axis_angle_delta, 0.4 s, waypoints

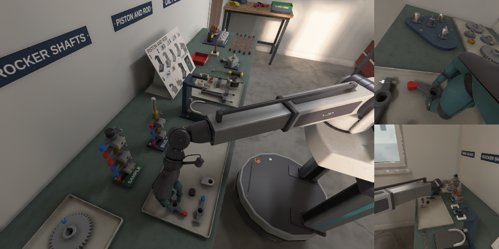R 590 568 28, -34 12 -93, 35 94 0, 7, tips 15 27 122, 16 65 123, 6 33 78, -8 29 71, -17 30 61. Base. Camera 499 749 624, 22 -66 -72, -93 -36 4

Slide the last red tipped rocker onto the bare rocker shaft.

position: 1.9 -3.1 6.8; rotation: -0.01 -0.01 -1.00 9.5; gripper: 0.0; thumb: 0.1 1.3 -0.4; index: 0.1 -1.1 -0.2; middle: 0.0 -0.1 -0.5; ring: 0.0 -0.1 -0.5; little: 0.1 0.0 -0.3
base: 0.0 0.0 0.0
